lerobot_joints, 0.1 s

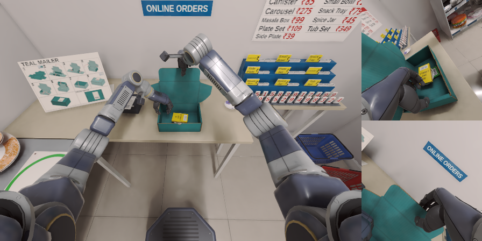R joints 6 77 -52 66 28 -71 34, 699 -7 1139, 30 5 -95, 93 18 31, 19, tips 15 28 124, 21 62 126, 4 62 125, -13 61 122, -28 66 110. L joints 17 62 -45 50 72 -83 -62, 608 94 945, 0 1 -100, -18 98 1, 31, tips 16 -24 124, 21 -70 125, 4 -70 125, -13 -71 122, -27 -73 109. Torso joints 614. Base. Head 0 50. Camera 108 0 1471, 64 0 -77, 0 -100 0
{"right_j1.pos": 6.5, "right_j2.pos": 77.3, "right_j3.pos": -52.3, "right_j4.pos": 65.7, "right_j5.pos": 28.5, "right_j6.pos": -71.1, "right_j7.pos": 34.4, "right_grip.pos": 19, "right_thumb_x.pos": 15.3, "right_thumb_y.pos": 28.2, "right_thumb_z.pos": 124.3, "right_index_x.pos": 21.0, "right_index_y.pos": 61.5, "right_index_z.pos": 125.7, "right_middle_x.pos": 4.0, "right_middle_y.pos": 62.2, "right_middle_z.pos": 125.2, "right_ring_x.pos": -12.6, "right_ring_y.pos": 61.2, "right_ring_z.pos": 122.1, "right_little_x.pos": -27.8, "right_little_y.pos": 66.1, "right_little_z.pos": 109.6, "left_j1.pos": 17.3, "left_j2.pos": 62.5, "left_j3.pos": -45.3, "left_j4.pos": 50.1, "left_j5.pos": 72.0, "left_j6.pos": -82.9, "left_j7.pos": -62.1, "left_grip.pos": 32, "left_thumb_x.pos": 15.6, "left_thumb_y.pos": -24.3, "left_thumb_z.pos": 124.1, "left_index_x.pos": 21.1, "left_index_y.pos": -70.1, "left_index_z.pos": 125.0, "left_middle_x.pos": 4.0, "left_middle_y.pos": -69.7, "left_middle_z.pos": 125.1, "left_ring_x.pos": -12.7, "left_ring_y.pos": -70.8, "left_ring_z.pos": 121.7, "left_little_x.pos": -27.3, "left_little_y.pos": -72.6, "left_little_z.pos": 109.4, "t1.pos": 614.5, "forward.pos": 0.0, "left.pos": 0.0, "turn_left.pos": 0.0, "pan.pos": -0.1, "tilt.pos": 50.1}

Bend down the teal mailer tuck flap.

{"right_j1.pos": 6.3, "right_j2.pos": 77.4, "right_j3.pos": -52.3, "right_j4.pos": 65.2, "right_j5.pos": 28.6, "right_j6.pos": -71.0, "right_j7.pos": 34.2, "right_grip.pos": 11, "right_thumb_x.pos": 15.3, "right_thumb_y.pos": 32.2, "right_thumb_z.pos": 124.3, "right_index_x.pos": 21.0, "right_index_y.pos": 55.5, "right_index_z.pos": 125.7, "right_middle_x.pos": 4.0, "right_middle_y.pos": 57.2, "right_middle_z.pos": 125.2, "right_ring_x.pos": -12.6, "right_ring_y.pos": 55.1, "right_ring_z.pos": 121.1, "right_little_x.pos": -27.8, "right_little_y.pos": 60.1, "right_little_z.pos": 109.6, "left_j1.pos": 17.3, "left_j2.pos": 61.6, "left_j3.pos": -45.2, "left_j4.pos": 49.1, "left_j5.pos": 72.2, "left_j6.pos": -82.1, "left_j7.pos": -63.4, "left_grip.pos": 34, "left_thumb_x.pos": 13.5, "left_thumb_y.pos": -22.2, "left_thumb_z.pos": 124.9, "left_index_x.pos": 21.1, "left_index_y.pos": -70.2, "left_index_z.pos": 124.9, "left_middle_x.pos": 4.0, "left_middle_y.pos": -69.6, "left_middle_z.pos": 125.1, "left_ring_x.pos": -12.8, "left_ring_y.pos": -71.0, "left_ring_z.pos": 121.8, "left_little_x.pos": -27.3, "left_little_y.pos": -72.9, "left_little_z.pos": 109.4, "t1.pos": 613.8, "forward.pos": 0.2, "left.pos": 0.1, "turn_left.pos": 0.0, "pan.pos": -0.1, "tilt.pos": 50.1}
